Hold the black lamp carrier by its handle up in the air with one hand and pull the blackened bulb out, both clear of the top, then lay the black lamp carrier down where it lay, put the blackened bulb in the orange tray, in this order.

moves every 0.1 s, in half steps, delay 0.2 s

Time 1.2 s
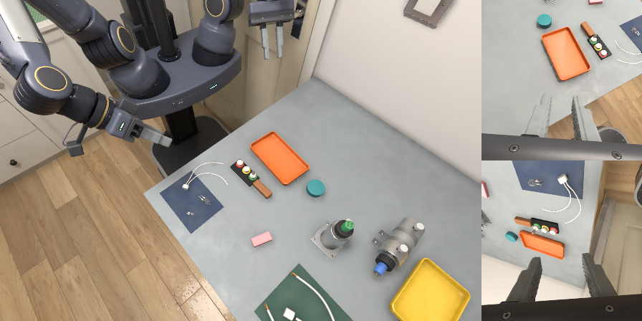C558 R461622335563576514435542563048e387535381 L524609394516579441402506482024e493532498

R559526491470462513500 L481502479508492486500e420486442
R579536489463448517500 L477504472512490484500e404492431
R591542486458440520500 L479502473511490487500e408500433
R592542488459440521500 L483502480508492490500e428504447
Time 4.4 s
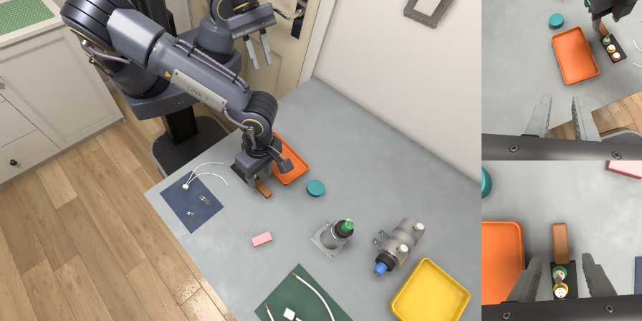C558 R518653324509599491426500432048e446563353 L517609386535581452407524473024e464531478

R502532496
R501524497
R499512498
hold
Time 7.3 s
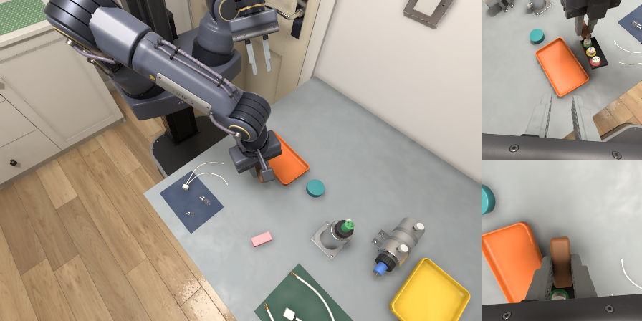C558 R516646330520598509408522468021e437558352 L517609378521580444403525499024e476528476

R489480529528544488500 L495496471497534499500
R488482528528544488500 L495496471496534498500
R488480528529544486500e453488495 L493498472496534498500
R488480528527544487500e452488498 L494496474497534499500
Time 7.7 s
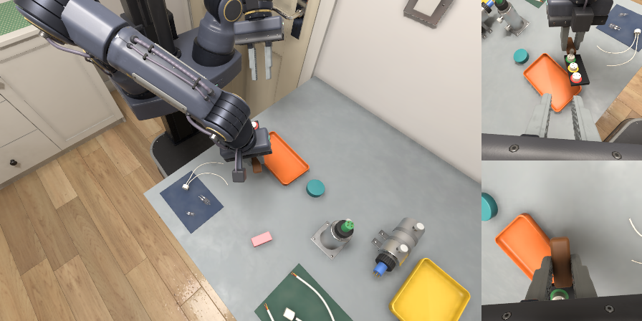C558 R514643336533592519406533504021e429555352 L516609372508579439406526522024e490528475

R489480525528542488500 L496496473497534499500
R491482524524538490500 L496496473497534499500e519502466
R492484518520532491500 L494498474497534499500e508502458
R493488516516524491500 L493500472496534498500e504504451
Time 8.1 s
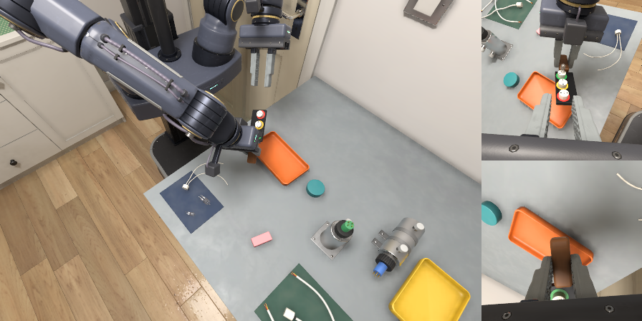C558 R512639340548585524415537539021e420552352 L515608365493578437414527543024e497528469

R494490510512518493500 L494506469496532498500e502506443
R496492509509514495500 L491524461499526498500e493508428
R497494506508510498500 L489544458499520498500e486514416
R498496504 L489548462e482516425
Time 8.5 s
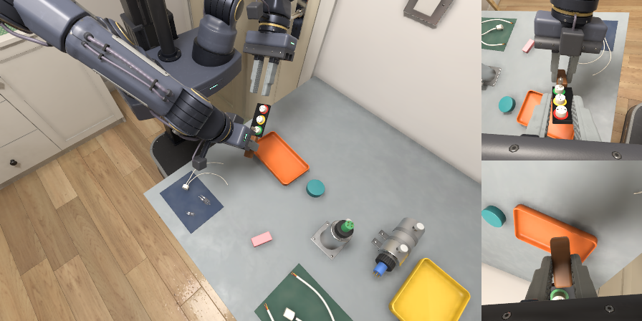C558 R511637343555580524424536554021e415550353 L513610358480577439426529561024e497529458

R499496503502502499500 L491542473e482516441
L495528484e486512460
L498516492e489508474
L498506497e494504485
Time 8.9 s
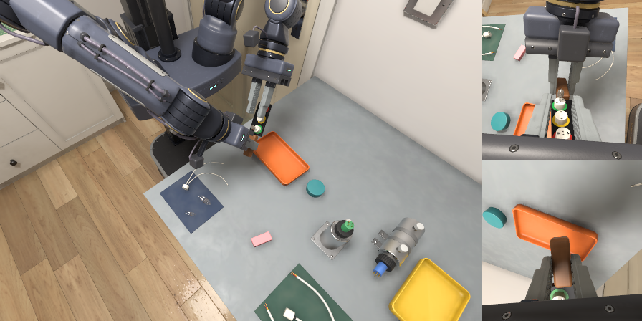C558 R511637343556579524426536557021e415550353 L512620351478577440429530564024e493532445

hold
hold
hold
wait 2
R500498504
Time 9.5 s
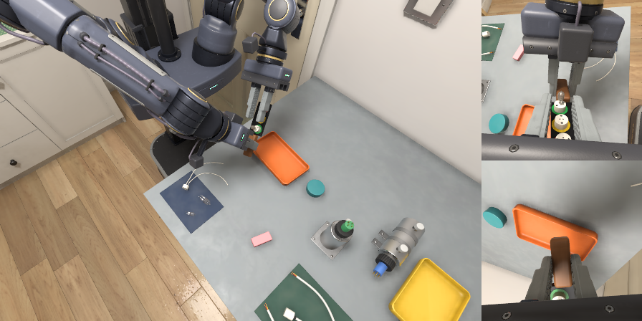C558 R511637343556579524426536557021e415550353 L512621351478577440429530564024e492533444

hold
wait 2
L499504498500502500500
L496510493e490508478
L495518487e480512465
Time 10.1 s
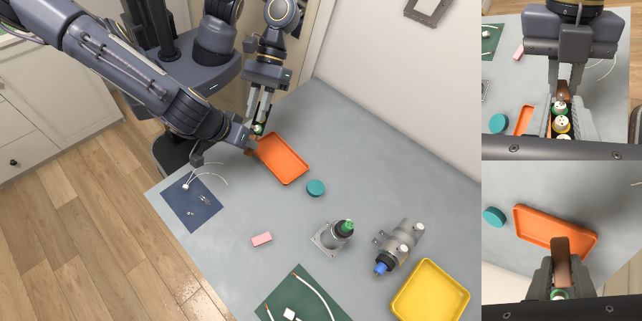C558 R511637343556579524426536557021e415550353 L512621351478577440429530564024e492533443

L493520483e476516463
L495518487e481514467
L496510493e485510479
L499504498500500500500
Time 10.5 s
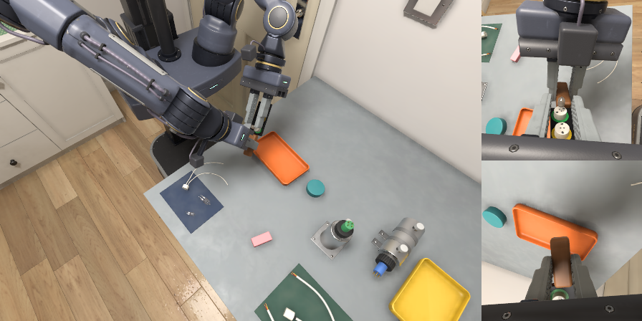C558 R511637343556579524426536557021e415550353 L511625348478577440429530564024e488535437

hold
hold
L499498503500500500482
hold
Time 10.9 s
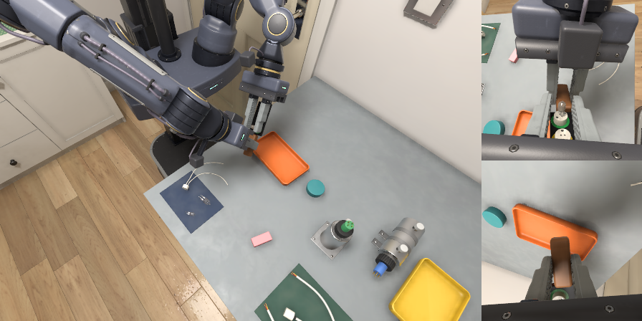C558 R511637343556579524426536557021e415550353 L510626347477577440429529564024e487536435

hold
hold
hold
hold
hold
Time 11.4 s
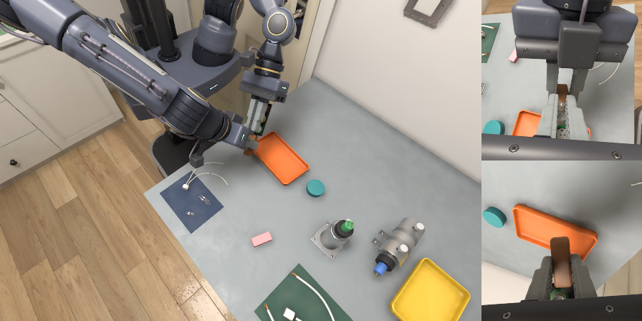C558 R511637343556579524426536557021e415550353 L510626347477577440429529565008e487536435

L499498503500500500497
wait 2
L496496500
L495494499e485504495
L492490498e477504493
L489486497e477504493
L488486495e481502495
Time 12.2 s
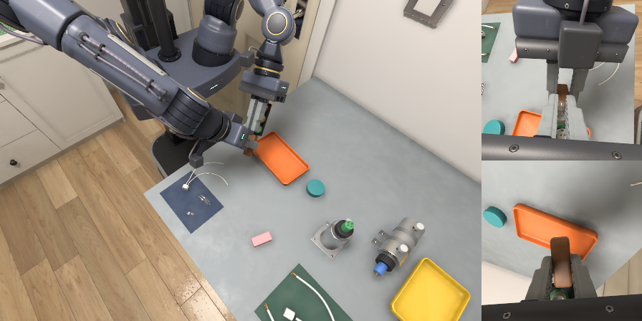C558 R511636343557579524426536557021e414550353 L510625347478577441429529564008e484536435

L489488497e484504496
Le488504495
hold
hold
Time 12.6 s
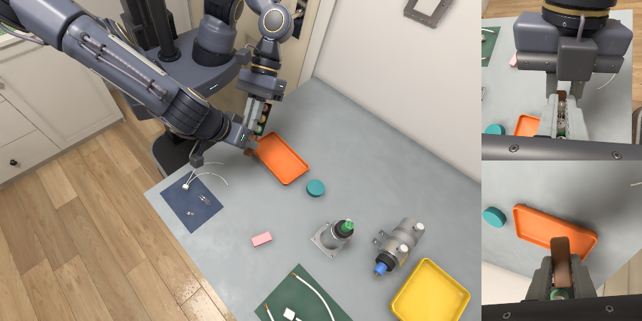C558 R511637343556579524426536557021e415550353 L508623346478577440429529565008e481537434

L502490508
L505480516e489496509
R500500500497494502500 L509464527e481492518
R502502496492490502500 L511452538e484486532
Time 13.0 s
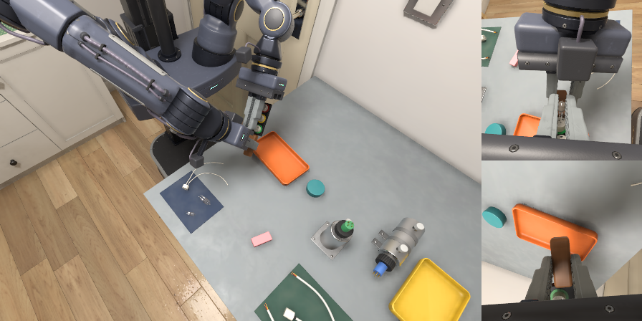C558 R511637343556579524426536557021e415550353 L509621347477577440429529564008e480536435

R505506493489482504500 L518446543500496500500
R506510490485476506500 L522452542504492502500
R507514484480468509500 L525484527507482505500
R509516481477462511500 L527518507508472507500
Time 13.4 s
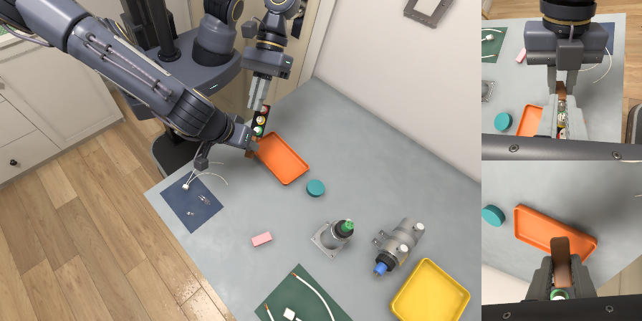C558 R512638342551583524418537544021e418551352 L512611355479577440427528563008e478533443

R507518477473458513500 L527542496511466507500
R509518476472456512500 L530550492511464507500
R509516476472454512500 L526550489511464507500
R509516476472456512500 L526548489511466507500
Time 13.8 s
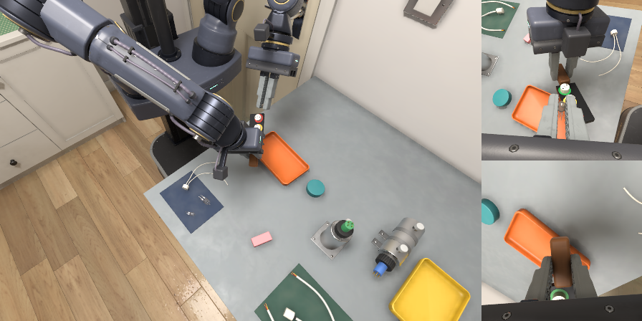C558 R514642337536591521407535511021e427555351 L518618355488581443414520547008e474536437

R509518476470456513500 L524548490511466507500
R511518475470456513500 L527550491511464507500
R510516473473456513500 L527550491511466507500
R510516473473456513500 L527550491511466507500
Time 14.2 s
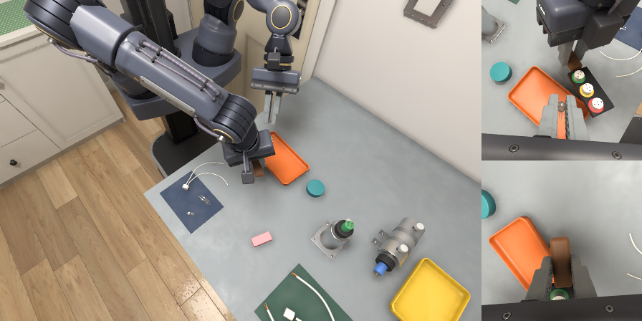C558 R516646331522597511407525474021e436558351 L524629352497585448404512525008e471542427

R510516473472458512500 L524548490510466508500
R511516475474460511500 L523548491510464508500
R510524478478464510500 L524546493511466507500
R507534484482472508500 L524542493511470507500
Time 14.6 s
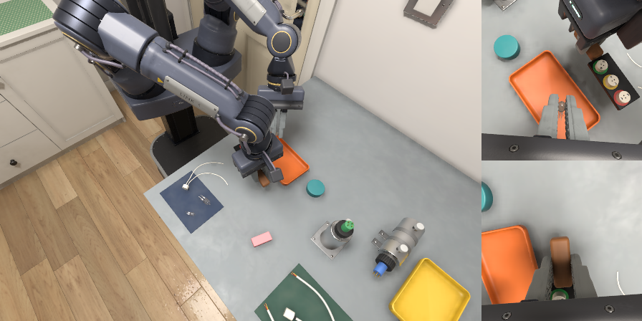C558 R518650325512599497418508443021e443561352 L529640350504589455400504500008e469551416

R504542491489484504500 L518536494508476507500e510530469
R501542497 L514528496505480504500e512518481
R498532501 L508516498504486502500e508514486
R498518504500500500523 L506512499503490501500
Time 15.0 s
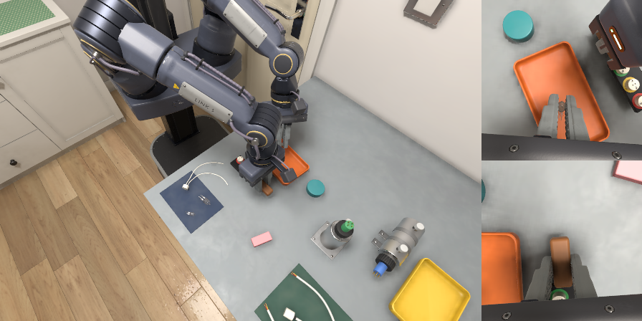C558 R519659322509599490427500432021e448565352 L533647348508592462402501482008e470558409

R499506503 L503504501
L501500502500498500500
L499498503
hold
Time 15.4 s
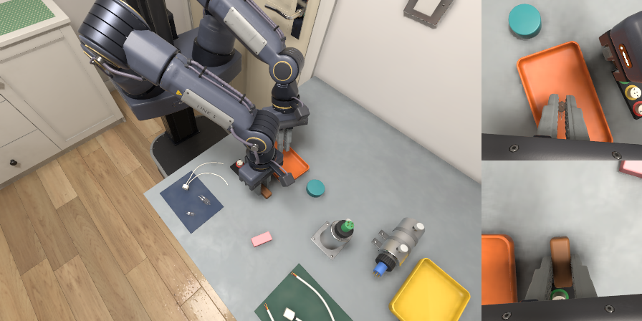C558 R519661322509599490427500432034e448566351 L534649348509593464403500477008e470559408

hold
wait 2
R498490504 L499506503
R497478506 L499514503
R496456509 L499526503
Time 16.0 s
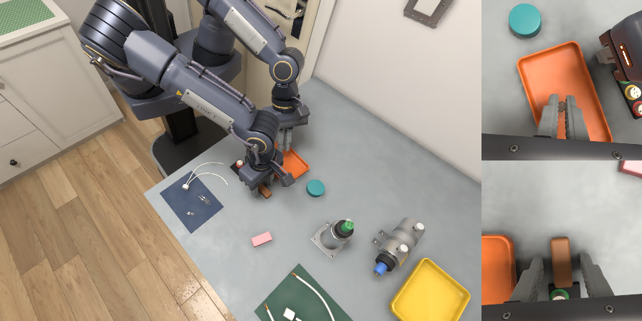C558 R519661322509599490427500432044e448566352 L534650348509593464403500477008e470560408

R493438511499500498500 L500534500
R487426510492500491500e461456513 L501532502
R486422508484500484500 L499526503
R486432504480500477500 L499518503
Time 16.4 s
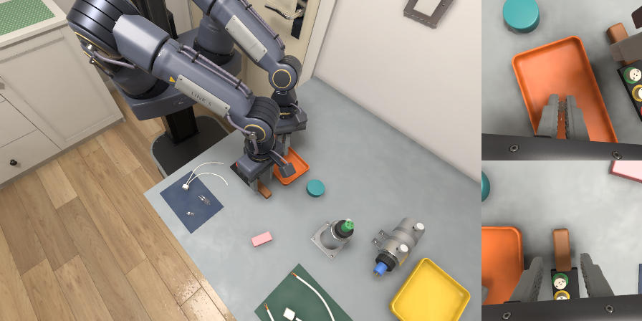C558 R518650324512599488427501432044e443559354 L534656348509593464403500477008e472562405

R488448503479500475500 L499512503
R488460500480500477500
R491466501481500479500
R494472501484500484500
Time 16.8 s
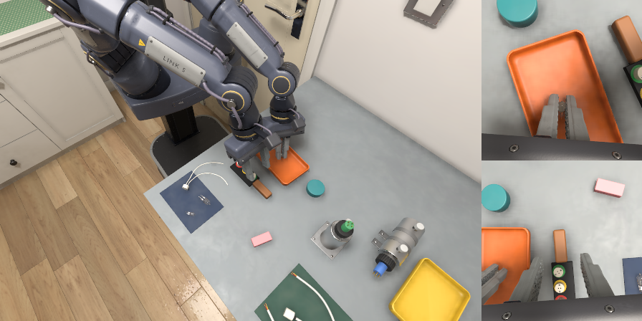C558 R515638324528593474427503432044e432548361 L534659348509593464403500477008e472563404

R494478501487500486500
R496484500492500491500
R497490502
R499494503499500498500
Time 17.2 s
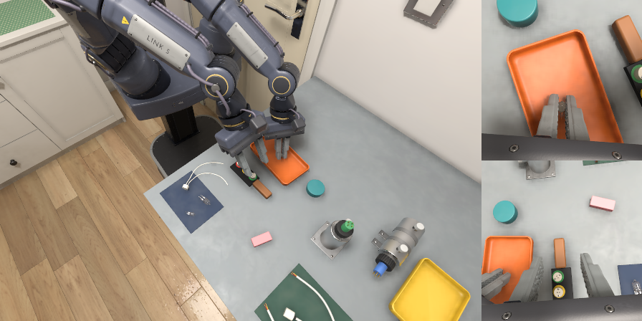C558 R514633324537586466427504431044e428543365 L534659348509593464403500477008e473563404

R499498503499500498500
hold
hold
L499500503500500500516
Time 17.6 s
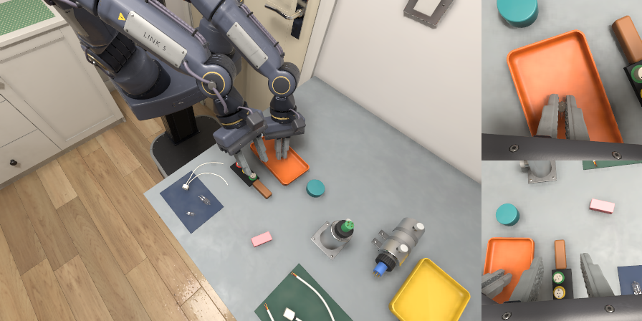C558 R514633324538586465427504431044e427543366 L534659348509593464403500477008e473563404

hold
hold
hold
hold
hold
